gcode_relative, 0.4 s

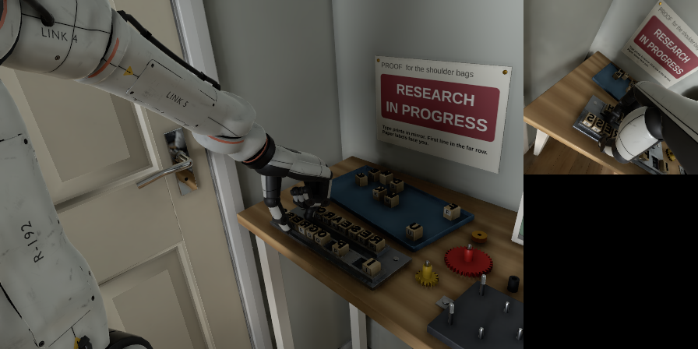R 551 -59 36, -1 0 -100, 84 -55 -1, 19, tips 22 39 176, 22 96 178, 9 62 99, -14 58 88, -31 57 78. Camera -93 -308 494, 80 39 -45, 36 -92 -15

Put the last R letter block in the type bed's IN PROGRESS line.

G91 G1 X3.9 Y-1.4 Z26.3 A0.0 B0.0 C1.0 S24.5
M100 (thumb) -0.2 -3.7 1.0
M100 (index) 0.0 3.9 -0.1
M100 (middle) 0.2 -0.1 1.6
M100 (ring) 0.1 -0.2 2.4
M100 (little) 0.3 -0.7 4.1
